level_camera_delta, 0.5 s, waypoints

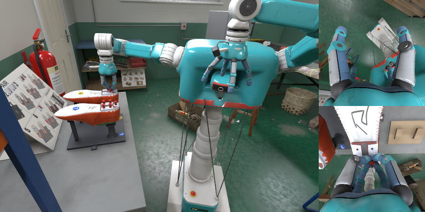R -235 349 764, -1 100 0, 52 0 85, 5, tips 0 -8 122, 9 0 123, 0 10 122, -9 0 123. L 229 209 532, 0 100 0, -99 0 16, 126, tips 0 73 123, 73 0 123, 0 -73 123, -73 0 123. Base. Camera 535, 1 51 86, 100 -2 0

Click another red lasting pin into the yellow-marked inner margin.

R500499500500500500506t500497500i503500500m500503500r497500500 L499500500
